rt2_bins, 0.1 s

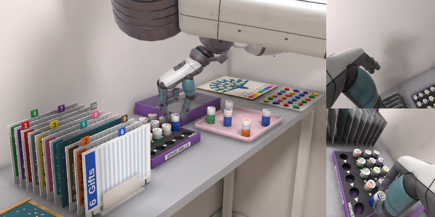R 821 -143 875, 0 0 -100, 75 66 0, 9, tips 22 37 153, 23 78 155, 9 56 78. L 831 66 1325, 0 0 -100, -100 0 0, 119, tips 22 14 152, 30 -130 154, 6 -130 154. Camera 145 890 1325, 54 -78 -33, -82 -57 0

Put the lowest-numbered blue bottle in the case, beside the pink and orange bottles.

0 128 128 121 128 128 128 255 127 122 130 127 134 130 128 128 128 128 128 128 128 128 128 0 128 128 128 128 128 128 128 128 128
